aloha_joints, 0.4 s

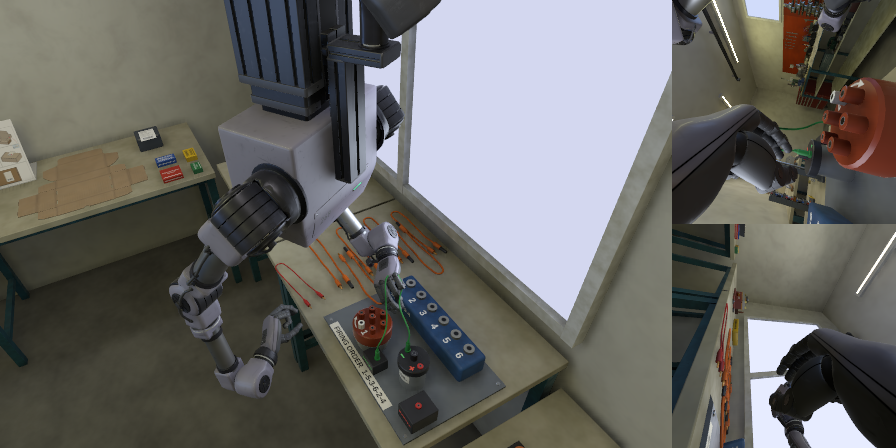R joints -42 3 56 -99 102 -41, -95 -24 926, 28 93 -26, -76 38 53, 26, tips 15 26 124, 22 68 125, 5 68 126, -11 40 66, -27 38 60. L joints -52 7 96 -63 56 0, 158 128 983, 73 -32 -60, 0 88 -47, 19, tips 15 -30 124, 22 -64 125, 5 -64 125, -11 -40 67, -27 -38 60. Torso joints 758. Base. Camera 521 -631 1983, -45 62 -64, 83 55 -6
[-0.903, 0.126, 1.668, -1.097, 0.977, 0.000, 0.20, 0.015, -0.030, 0.124, 0.022, -0.064, 0.125, 0.005, -0.064, 0.125, -0.011, -0.040, 0.067, -0.027, -0.038, 0.060, -0.734, 0.061, 0.983, -1.724, 1.774, -0.711, 0.27, 0.015, 0.026, 0.124, 0.022, 0.068, 0.125, 0.005, 0.068, 0.126, -0.011, 0.040, 0.066, -0.027, 0.038, 0.060, 0.758, 0.000, 0.000, 0.000]

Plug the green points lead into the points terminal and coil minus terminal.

[-0.885, 0.247, 1.752, -1.374, 1.013, 0.383, 0.20, 0.015, -0.030, 0.125, 0.022, -0.064, 0.125, 0.005, -0.064, 0.126, -0.011, -0.040, 0.067, -0.027, -0.037, 0.060, -0.735, 0.061, 0.985, -1.723, 1.774, -0.709, 0.27, 0.015, 0.026, 0.124, 0.023, 0.068, 0.125, 0.005, 0.068, 0.125, -0.011, 0.041, 0.066, -0.027, 0.038, 0.060, 0.758, 0.000, 0.000, 0.000]
